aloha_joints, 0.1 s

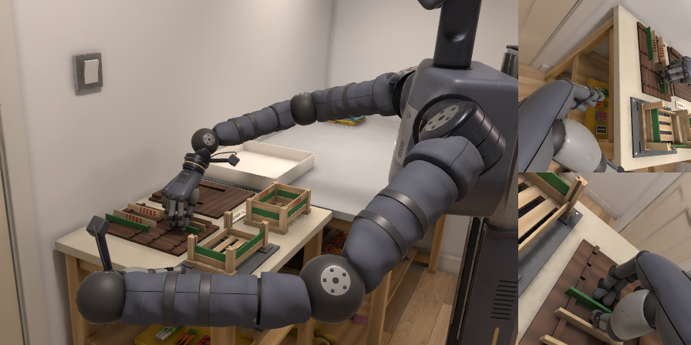R joints 69 35 -85 72 103 -45 -44, 615 -112 29, 3 7 -100, 38 92 7, 12, tips 15 33 124, 24 61 125, 7 60 125, -10 40 66, -22 39 59. L joints 46 39 -27 51 106 -91 15, 567 279 112, -50 -83 -26, -81 33 49, 96, tips 15 12 123, 21 -106 124, 4 -106 125, -13 -107 122, -28 -104 102. Torso joints 635. Camera 314 1068 609, 9 -94 -34, -99 -11 4
[0.796, 0.689, -0.469, 0.890, 1.851, -1.592, 0.259, 1.00, 0.015, 0.012, 0.123, 0.021, -0.106, 0.124, 0.004, -0.106, 0.125, -0.013, -0.107, 0.122, -0.028, -0.104, 0.102, 1.200, 0.607, -1.476, 1.256, 1.802, -0.780, -0.771, 0.13, 0.015, 0.033, 0.124, 0.024, 0.061, 0.125, 0.007, 0.060, 0.125, -0.010, 0.040, 0.066, -0.022, 0.039, 0.059, 0.635]

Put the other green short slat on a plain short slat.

[0.796, 0.689, -0.469, 0.890, 1.851, -1.592, 0.259, 1.00, 0.015, 0.012, 0.123, 0.021, -0.106, 0.124, 0.004, -0.106, 0.125, -0.013, -0.107, 0.122, -0.028, -0.104, 0.102, 1.200, 0.607, -1.476, 1.256, 1.803, -0.781, -0.771, 0.03, 0.015, 0.038, 0.124, 0.024, 0.056, 0.125, 0.007, 0.055, 0.125, -0.010, 0.040, 0.066, -0.021, 0.039, 0.059, 0.635]
